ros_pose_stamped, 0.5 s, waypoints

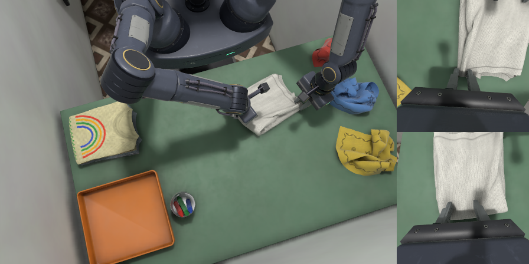R 383 50 23, -10 32 -94, 95 30 0, 50. L 419 239 33, 4 -16 -99, -97 -25 0, 20. Base. Camera 653 -196 984, -24 7 -97, 29 96 0
right_pose: {position: {x: 0.3826, y: 0.0504, z: 0.0227}, orientation: {x: -0.583, y: -0.794, z: -0.101, w: 0.139}}
right_gripper: {position: 0.0499}
left_pose: {position: {x: 0.4191, y: 0.2390, z: 0.0328}, orientation: {x: 0.789, y: -0.609, z: 0.068, w: 0.052}}
left_gripper: {position: 0.0196}
base: {forward: 0.0000, left: 0.0000, turn_left: 0.000}

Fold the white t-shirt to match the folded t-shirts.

right_pose: {position: {x: 0.3838, y: 0.0495, z: 0.0559}, orientation: {x: -0.563, y: -0.810, z: -0.095, w: 0.133}}
left_pose: {position: {x: 0.4210, y: 0.2507, z: 0.0693}, orientation: {x: 0.799, y: -0.595, z: 0.068, w: 0.051}}
left_gripper: {position: 0.0304}
base: {forward: 0.0002, left: -0.0002, turn_left: 0.000}
